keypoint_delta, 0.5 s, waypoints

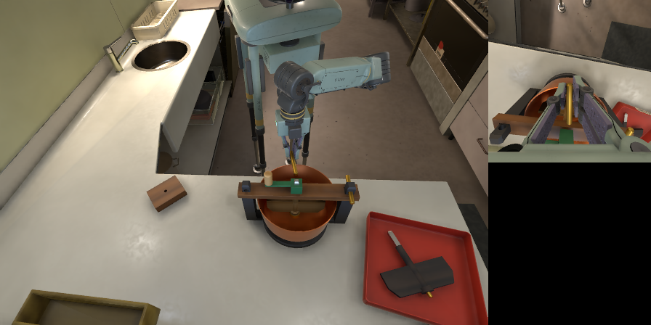R 76 587 510, 1 100 0, 100 -1 6, 11. Base. Camera 1672, -9 77 63, 99 12 0

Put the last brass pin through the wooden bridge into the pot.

R378500512504501504494501496 B500500500
